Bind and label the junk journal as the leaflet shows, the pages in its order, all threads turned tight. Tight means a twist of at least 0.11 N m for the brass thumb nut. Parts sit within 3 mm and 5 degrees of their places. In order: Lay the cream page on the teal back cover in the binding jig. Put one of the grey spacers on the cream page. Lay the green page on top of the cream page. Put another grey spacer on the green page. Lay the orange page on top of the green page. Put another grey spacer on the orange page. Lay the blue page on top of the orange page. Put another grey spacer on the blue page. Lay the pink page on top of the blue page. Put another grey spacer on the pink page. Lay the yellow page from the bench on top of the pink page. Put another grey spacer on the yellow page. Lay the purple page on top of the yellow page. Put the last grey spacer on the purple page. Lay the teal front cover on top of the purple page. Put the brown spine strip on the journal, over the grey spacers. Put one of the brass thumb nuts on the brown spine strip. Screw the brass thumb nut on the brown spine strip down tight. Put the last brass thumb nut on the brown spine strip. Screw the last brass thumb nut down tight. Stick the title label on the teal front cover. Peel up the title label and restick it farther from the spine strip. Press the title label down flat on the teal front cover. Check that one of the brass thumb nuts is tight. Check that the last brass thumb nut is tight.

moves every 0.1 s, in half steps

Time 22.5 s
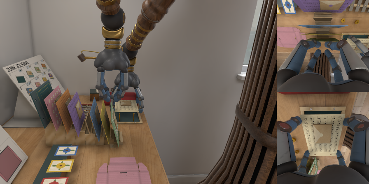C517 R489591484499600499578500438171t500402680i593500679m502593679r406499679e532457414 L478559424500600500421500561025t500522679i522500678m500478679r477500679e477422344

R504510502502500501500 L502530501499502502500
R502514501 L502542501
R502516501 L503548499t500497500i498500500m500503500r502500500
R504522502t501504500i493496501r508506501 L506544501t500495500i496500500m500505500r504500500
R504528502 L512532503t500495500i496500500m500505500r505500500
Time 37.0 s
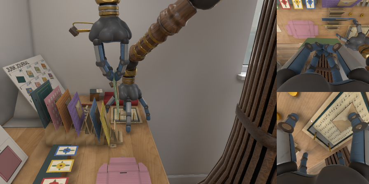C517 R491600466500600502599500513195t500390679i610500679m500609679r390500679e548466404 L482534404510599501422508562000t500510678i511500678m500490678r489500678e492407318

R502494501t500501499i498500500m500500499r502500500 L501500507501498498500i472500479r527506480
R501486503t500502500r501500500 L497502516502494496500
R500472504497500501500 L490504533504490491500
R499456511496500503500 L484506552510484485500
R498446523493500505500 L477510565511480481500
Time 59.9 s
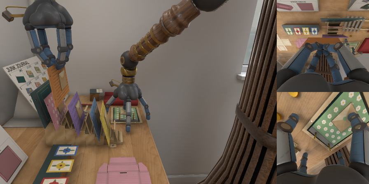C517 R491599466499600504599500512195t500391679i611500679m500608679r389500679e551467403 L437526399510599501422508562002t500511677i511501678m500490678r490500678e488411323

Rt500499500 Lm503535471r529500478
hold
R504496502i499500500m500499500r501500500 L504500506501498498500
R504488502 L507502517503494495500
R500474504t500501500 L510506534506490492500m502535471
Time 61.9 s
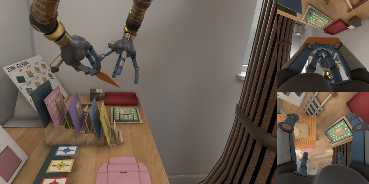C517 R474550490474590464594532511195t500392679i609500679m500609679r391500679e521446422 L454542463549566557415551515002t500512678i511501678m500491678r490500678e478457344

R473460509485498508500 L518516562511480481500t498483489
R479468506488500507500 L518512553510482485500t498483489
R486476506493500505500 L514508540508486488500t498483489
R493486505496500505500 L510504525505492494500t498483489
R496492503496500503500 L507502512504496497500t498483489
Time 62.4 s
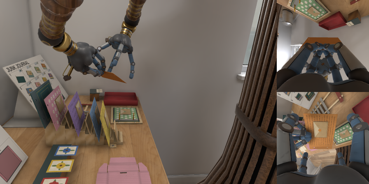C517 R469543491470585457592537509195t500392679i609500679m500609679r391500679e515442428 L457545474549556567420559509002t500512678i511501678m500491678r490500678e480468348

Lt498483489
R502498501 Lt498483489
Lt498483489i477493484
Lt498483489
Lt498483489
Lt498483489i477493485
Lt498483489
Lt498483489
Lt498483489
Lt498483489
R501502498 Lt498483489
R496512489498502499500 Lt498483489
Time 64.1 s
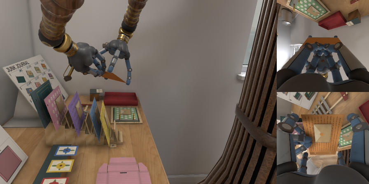C517 R465551485469584456592537507195t500392679i609500679m500609679r391500679e516445427 L457545474549555567420560509002t500512678i511501678m500491678r490500678e480468347

L503498504t498483489
Lt498483489
Rt500501500i498500500m500498500r502500500 Lt498483489
Rt500507500i493500500m500492500r507500500 Lt498483489
Rt500511500i489500500m500488500r511500500 Lt498483489i477492485m502537470
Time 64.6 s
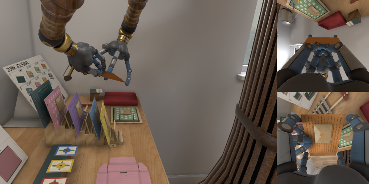C517 R465551485469584456592538507187t500396679i604500679m500603679r396500679e516445427 L457545474549555567420560509002t500512678i511501678m500491678r490500678e480468348

Rt500510500i489500500m500489500r511500500 Lt497483489
Rt500508499i490500499m500489499r510500499 Lt497483489
Rt500505500i501500500m500502500r503500500 Lt497483489
Rt500496501i498500501m499497501 Lt497483490
Rt500498502i492499502m499492502r507501502 Lt497483490
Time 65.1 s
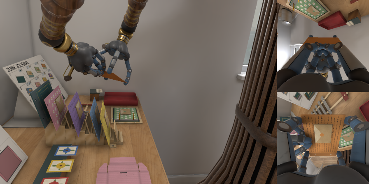C517 R465551485469584456592538507175t500402680i597501679m501597679r404499679e516445427 L457545474549555567420560509001t500511678i511501678m500491678r490500678e480468348

Rm499490502r506501502 Lt497483489
Rt500505500i490499501m499489501r510501501 Lt497483489
Lt497484489
Lt497484489
Rm497492501 Lt497484489m502537469r530499478
Lt497484490i478492486
Rm496493501r507503501 Lt497484490
Lt497484490
Lt497484490
Ri494497501 Lt498487492i482496489m502531477r525499483
Lt499495497i493497496m501513492r510499494
Lt500501500i501500500m500499500r499500500
Ri494496501m495492501r507504501 Lt500501500r499500500
Lt500501500i502500500m500499500r499500500
Lt500502499i502499499m501499499r499500499
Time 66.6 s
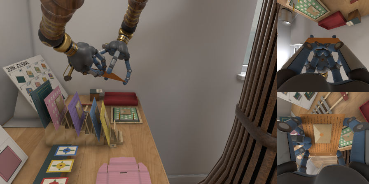C517 R465551485469584456592538507171t500403679i593501680m502593679r407498679e516445427 L457545474549555568420560509007t500514678i513501678m500488679r487500679e480468347

Lt500505500i506499500m501495499r495500499
Lt500510500i510499500m501489499r490500499
Lt500507501m501488500r489500500
Lt500503501i505500501m500493501r494500501
R503500504 L502498501m500498501
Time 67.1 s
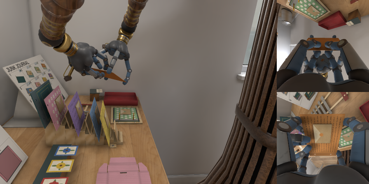C517 R465551485469584456592538507171t500402679i593501680m502593679r406498679e516445427 L457545474549555567420560509027t500523679i522500678m500477678r477500678e480468348

R507508512 L499490493
R514516522i494496501m494493501r507505501 L494480479499500502500r501500500
R522526524503510495500 L495476464496506509500
R531536518506520487500 L497480452490514515500
R535536506510526485500 L502488450488520521500
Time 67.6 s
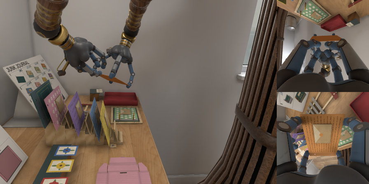C517 R469558489470587460594533500171t500402679i593501680m501593679r406498679e516448428 L456541467548561563417555511026t500522679i523500679m500477678r478500679e480462343

R533534496511528483500 L507496454486522524500
R529532492511528483500 L511502459483522525500
R529532492513528482500 L509504460483522525500
R529532492513530482500 L509504460484522523500
R529532490511530481500 L509502460484522523500
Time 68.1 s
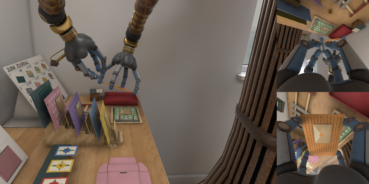C517 R478569488477595479595517473171t500402679i593501680m501593679r406498679e523447420 L457543452542580542409535523026t500522679i523500679m500477678r478500679e478447340

R529532490511528483500 L509502458486522524500
R529532492512528484500 L509502458485522526500
R529532492513528482500 L512504457483522525500
R529530492511528481500 L511504459484520523500
R527534491511526483500 L511504459484520523500
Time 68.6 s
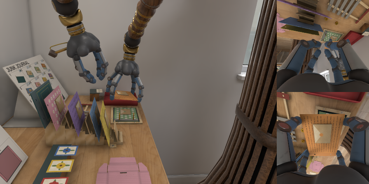C517 R485577486489599492587506451171t500402679i593501680m501593679r406498679e528445415 L459544440530592525409519537026t500522679i523500679m500477678r478500679e478432339

R524538492510526485500 L509502460485522526500
R521546494509520486500 L511504459485522526500
R512550497506512492500e512552499 L511504459484522523500
R506542501503506495500e519558494 L511504459484520523500
R504526502501504498500 L510506461486520524500
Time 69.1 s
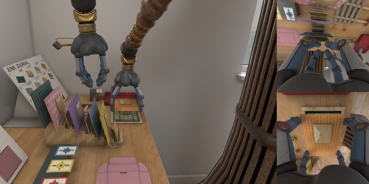C517 R489590485499600500578501438171t500402679i593501680m501593679r406498679e531454414 L460546426508600506416504555026t500522679i523500679m500477678r478500679e478417341

R504510502 L509516469489516519500
R502502501 L503526479492510512500
R502500501 L501526489495506506500
L500520496
L500510500
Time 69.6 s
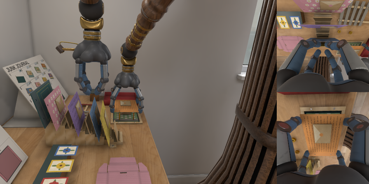C517 R489591484499600500578501437171t500402679i593501680m501593679r406498679e531455414 L460552422500600500421500561026t500522679i523500679m500477678r478500679e478415344

hold
hold
L504498502
hold
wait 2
R504504502500498500500 L504512502
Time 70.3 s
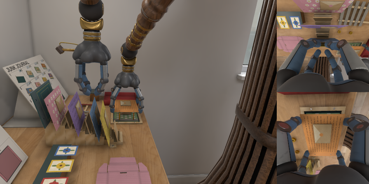C517 R489591484499600500578501437171t500402679i593501680m501593679r406498679e531455414 L460553422500600500420500561026t500522679i523500679m500477678r478500679e478415344

R504508502 L502528501
R502512501 L502544501
R502514501 L502550501499502502500t500497500i497500500m500502500r503500500
R504522502 L505542503t500495500i495500500m500504500r505500500
R502526501 L510530503t500495500i495500500r505500500e498544495
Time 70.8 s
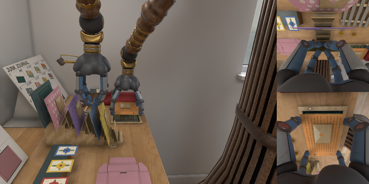C517 R489594484499600500579501438171t500402679i593501680m501593679r406498679e531459415 L460563422500600500421500561023t500521679i522500679m500478679r479500679e476424346

R502522501 L514520503t500495500i495500500m500504500r505500500e502544483
R504514502 L513512502t500495500i495500500m500504500r505500500e503540486
R504506502 L508504502t500495500i494500500m500504500r505500500
R504502502500500500500 Lt500494500i494500500m500505500r506500500
Lt500498499i494500499m500505500r504500499
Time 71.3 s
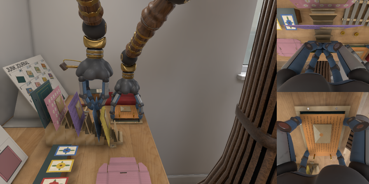C517 R489599484499600500579501438171t500402679i593501680m501593679r406498679e531462415 L462567422500600500421500561009t500513680i513500680m500484679r486499680e476431343

Lt500500499i493500499m500505500r501501499
Lt500494497i493500496m500505497r508501496
R502500501 Lt500485492i482499488m500516490r519501489
Lt500478487i471499479m500526481r530500480
Lt500477485i467500476m500530478r532501477
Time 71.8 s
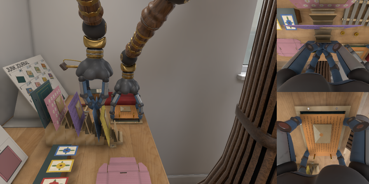C517 R489599484499600500579501438171t500402679i593501680m501593679r406498679e531462415 L462567422500600500421500561003t500510679i510500679m500488678r489499679e476431343

Li468501476
L502498501500500500500m501529479
hold
hold
Rt500503501i496496500m496493501r506504501
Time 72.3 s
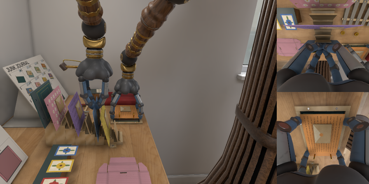C517 R489599484499600500579501438171t500402679i593501680m501593679r406498679e531462415 L462567422500600500421500561002t500510678i510500679m500488678r489499678e476431343

Rt500501501i503496500m496496501r500504501 Li469501477
Rt500498501i516498498m497504501r479504497
Rt500491500i536499489m498507501r467503492
Rt500491500i537501486m500513500r464500487
Ri534502482m501512499r471499484
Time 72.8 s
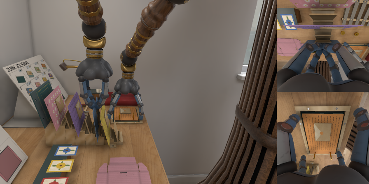C517 R489599484499600500579501438188t500394680i625499671m499601680r374501672e531462415 L462567422500600500421500561002t500510678i510499679m500488678r489499678e476431343

Rt500496499i521501486m501509499r480499485
Rt500497499r490500492 Li470500477
Rt500499499m500501500r494500495 Lt500479485i471499477m502528479r530502477
R502496501 L503494504i470500477m503528479r529503478
R501482503 L505480503t500479486i470501478
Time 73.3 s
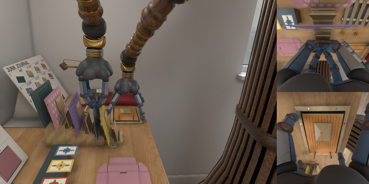C517 R489599484499600500579501438195t500390679i645500658m500610679r354500657e531462415 L462567422500600500421500561002t500509678i510499678m500488677r490499678e476431343

R493468505500496500500t500504500m500497500 L508462502m502528480r529502479
R463462516500484500500t500509500m500491500 L510432503
R430464524500472500500t500512500m500489500 L509408500
R408472524500466500500t500510500m500489500 L505396494
R401480516500464500500t500507500m500489500 L505396480500500496500
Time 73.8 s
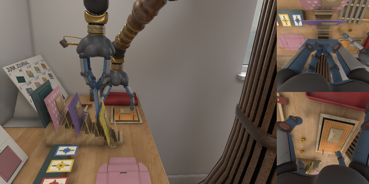C517 R472590488499600500590501457173t500404679i646500658m500597679r354500657e526459419 L464545421500600500421500561001t500509678i510499678m500488677r490499678e480416339

R397488501500464500500t500505500m500489500 L505410453500500491500
R396492489500466500500t500505500m500489500 L505430431502500487500
R398494481499466502500t500506500m500489500 L504448428502500487500
R397494479499466502500t500507500m500489500 L503462439501500489500
R399496479499468502500t500508500m500496500 L502474459500500491500
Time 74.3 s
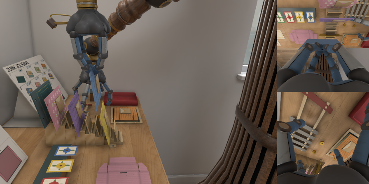C517 R443588484501600500599499489146t500414679i646500658m500580679r354500657e517463431 L464529404508600502421506562001t500509678i510499678m500488677r490499678e491404322

R404496482499470502500t500508500m500496500 L502484479
R418500485498474504500t500508500m500497500 L502492492
R439508488498480504500t500497500m500498500
R468514493498490504500t500500501i496500504m500492499r503500502
R490516497t500501500i501500500m500498500r500499500
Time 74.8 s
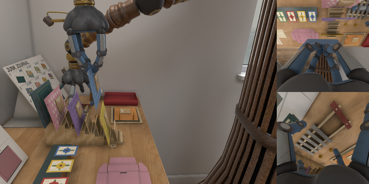C517 R426590481501600500600499508138t500418679i645500658m500576679r355500658e510469445 L464528402510600501421507562001t500509678i510499678m500488677r490499678e493403320

R503510499498500504500t500506500r499500499
Rt500501499i501500499m500501500
Rt500503500i499500501m500495500r499500499
Rt500501500i501500499m500501500r498500498
R501498503500500500500t500502500i502500498r497500497 Lt500478485m503528480r529502480
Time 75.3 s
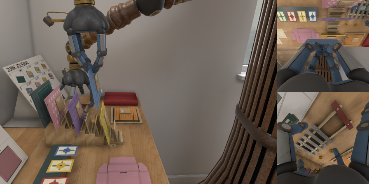C517 R426592481500600500600500508130t500423679i644500659m500573679r357500660e510470445 L464528402510599501421507561001t500509678i510499678m500488677r490499678e493403320

hold
hold
Ri503500497 L504498502
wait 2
R504510502
R504524502500502500500
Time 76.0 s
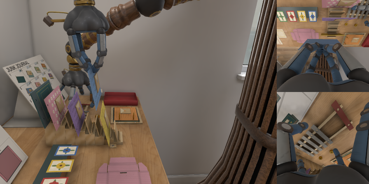C517 R426593481500600500600500508131t500424679i643500660m500575679r357500660e510470446 L464528402510599501421507561001t500509678i510499678m500488677r490499678e493403320

R504534502
R504536502
R504528502499500502500
R504516502
R504506502
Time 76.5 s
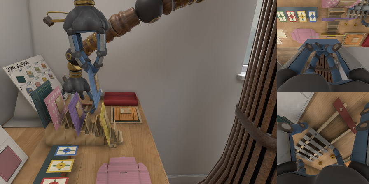C517 R426601481500600500600500507131t500424679i643500660m500575679r357500660e510476450 L464528402510599501421507561001t500509678i510499678m500488677r490499678e493403320

R504500502
hold
Rt500505500i503500498m500495500r497500497
hold
Rt500505500m500495500
Rt500501500m500499500r497500497 Li470502478m504527480
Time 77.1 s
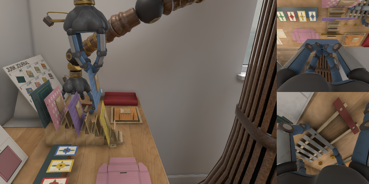C517 R426601481500600500600500507123t500428679i645500658m500571679r357500660e510476450 L464528402510599501421507561001t500509678i510499678m500488677r490499678e493403320

Rt500504500i498500502m500494500r498500498
Rt500502500i501500500m500498500r497500497
Rt500503500i500500501m500496500
Rt500506499i496500504m500492499r500500499
Ri493500506r503500503
